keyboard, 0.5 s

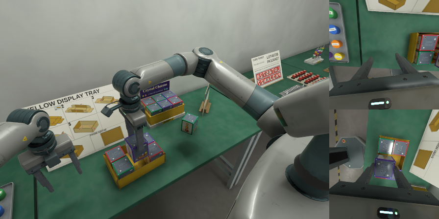R -114 521 470, 0 100 0, -57 0 82, 68. L -343 556 331, 0 100 0, 72 0 69, 84. Base. Camera 1503, 0 61 79, 100 0 0

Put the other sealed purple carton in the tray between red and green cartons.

R> f50 x1
